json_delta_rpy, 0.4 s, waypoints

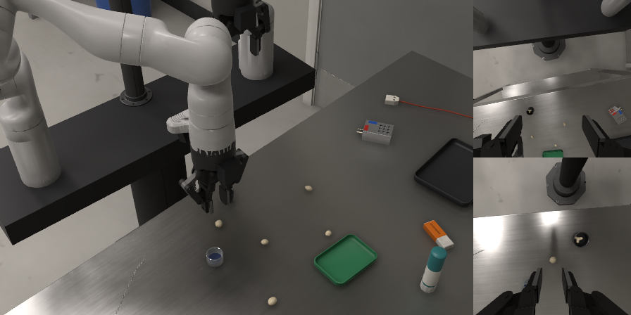R 537 -159 78, -1 0 -100, 0 100 0, 30. L 388 4 236, 1 0 -100, 12 99 0, 83. Camera 1144 -566 855, -59 44 -68, 62 79 -2

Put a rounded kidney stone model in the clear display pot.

{"right": {"position": {"x": 0.7, "y": 1.7, "z": -8.9}, "rotation": {"roll": 0.2, "pitch": -0.3, "yaw": 0.0}}, "left": {"position": {"x": -7.6, "y": 6.8, "z": 5.0}, "rotation": {"roll": 0.3, "pitch": 0.3, "yaw": 0.0}, "grip": 1.00}}
